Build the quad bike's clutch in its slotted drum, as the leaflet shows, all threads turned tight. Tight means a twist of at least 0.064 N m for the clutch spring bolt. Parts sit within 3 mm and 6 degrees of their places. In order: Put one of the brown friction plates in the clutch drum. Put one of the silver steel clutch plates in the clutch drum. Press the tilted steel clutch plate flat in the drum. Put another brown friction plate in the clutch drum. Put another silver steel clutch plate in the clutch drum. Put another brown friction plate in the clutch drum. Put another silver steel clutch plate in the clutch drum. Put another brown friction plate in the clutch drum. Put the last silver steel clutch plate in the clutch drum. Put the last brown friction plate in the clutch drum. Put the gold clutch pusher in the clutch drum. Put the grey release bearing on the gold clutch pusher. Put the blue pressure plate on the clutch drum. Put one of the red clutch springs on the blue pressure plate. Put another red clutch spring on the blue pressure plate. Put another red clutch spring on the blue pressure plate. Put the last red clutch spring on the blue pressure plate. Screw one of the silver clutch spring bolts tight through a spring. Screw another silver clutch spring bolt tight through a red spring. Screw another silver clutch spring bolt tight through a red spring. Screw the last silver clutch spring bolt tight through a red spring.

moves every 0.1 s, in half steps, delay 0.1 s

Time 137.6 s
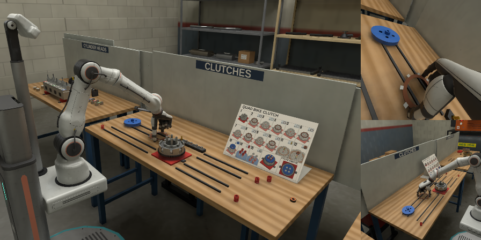C521 R473680661500600501530499595077t521500676i521633678m509562595r486558584l470558576e399563572

R500456494i500491501m500501496r500501497l500501497
R510434468
R522430437500502500500m500502498r499502498l500501498
R529430415500504500500
R533430405499504501500
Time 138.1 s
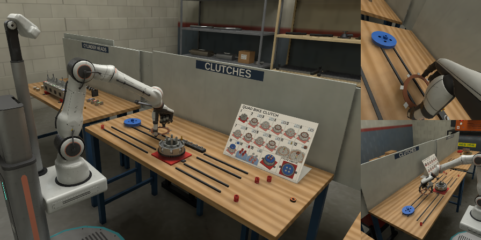C521 R476668655501600502530498595077t521500676i521633678m509563590r486559581l469559573e394561566

R535430401499504501500r500502499
R535434401499504501500
R536444394499504501500
R539458391496504501500
R540478390496504501500
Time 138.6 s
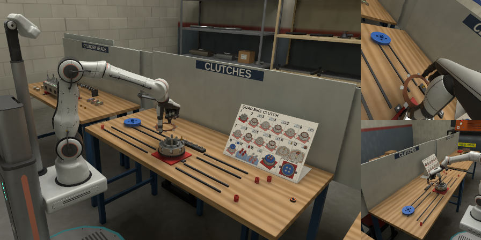C521 R486650625501600503535497594077t521500676i521633678m509564589r486561579l469559572e385559557

R539496391497506503500
R532510410
R522514437497502500500
R510510465
hold
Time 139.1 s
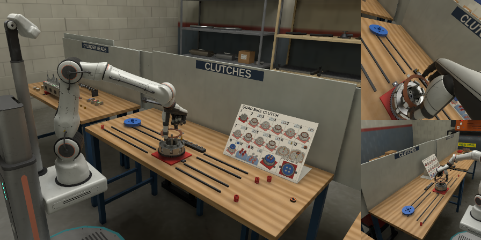C521 R494650602501600502538498593077t521500676i521633678m509564589r486561579l469559572e387559555

hold
hold
hold
R499522499500502500500
R500542497
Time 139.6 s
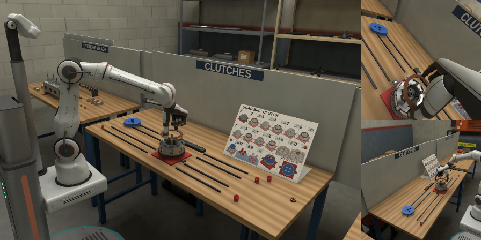C521 R495650602501600501538499592077t521500676i521633678m509564589r486561579l469559572e388559555

R499544499500502500500
R499532499
R499524499
R499520499
hold
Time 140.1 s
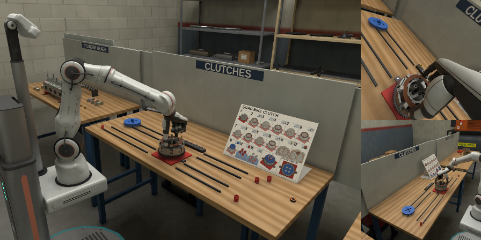C521 R495661601500600501539499592077t521500676i521633678m509564589r486561579l469559572e391559555

Rt500508501i500493501
Rt500503500i500498500
Rt500499500i500501500
Rt500498500i500501500
Rt500498500i500502500
Rt500498500i500502500
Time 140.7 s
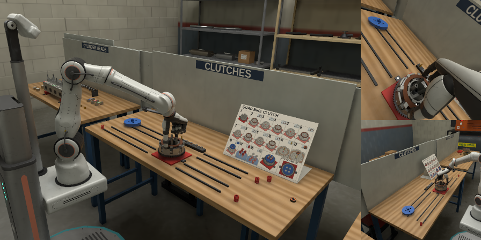C521 R495661601501600501539499592080t521498676i521635678m509564589r486561579l469559572e391560555

Rt500495500i500505500m500499504r500499502l500499502
Rt500493500i500506500m500498509r500495505l501496504
Rm500497511r500499507l500498506
Rm500499510r500499505l502497506
Rm500500507r500502506l501499508
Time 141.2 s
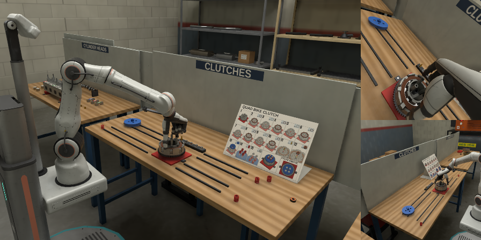C521 R495661601501600501539499592090t521491676i521642677m509561599r486559585l469556577e391560555

Rr500501505
Rr500500503l500501504
Rm500500501r500499502l500500502
Rr500499502
Rr500499502
Rl501500500
Rr500499501
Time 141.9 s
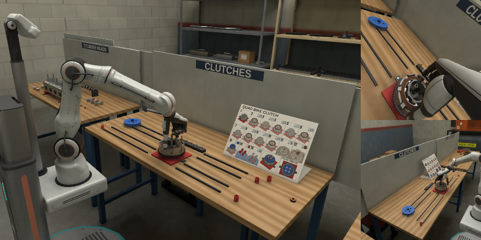C521 R495661601501600501539499592090t521491676i521642677m509562605r486558593l470555585e391560555

Rr500499501
R499500501
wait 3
R499476499
R500452500
R500432500
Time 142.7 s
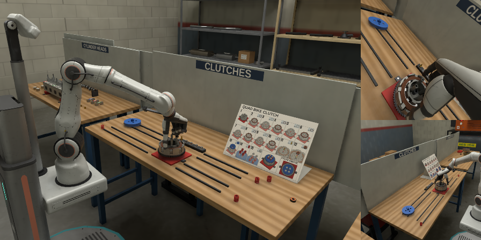C521 R495660601500600501539499592090t521491676i521642678m509562605r486557594l470555585e390559555

R499428499
R499436499
R500454500
R500476500
hold
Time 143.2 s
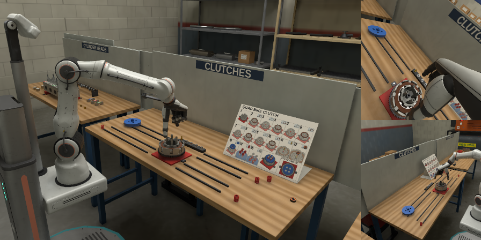C521 R495643601501600501539499592090t521490676i521642678m509562605r486557594l470555585e386559554

hold
hold
B500499500
B500494500
B501484500
B502472500
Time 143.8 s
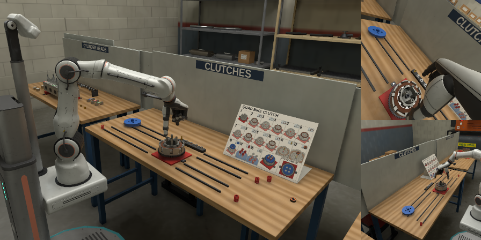C521 R495642601501600501539499592090t521491676i521642678m509562605r486557594l470555585e386559554

Ri500500501 B503461500
B503452500
B503445500
B503440500
B504437500
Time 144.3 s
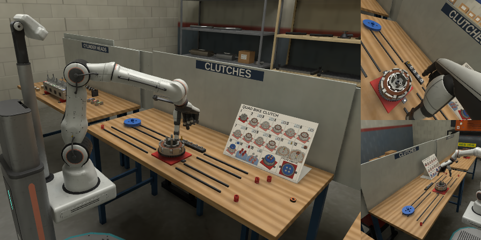C521 R509642587501600501539499592090t521490676i521643678m509562605r486557594l470555585e402559538

B504436500
B504437500
B504440500
B503444500
B503451500
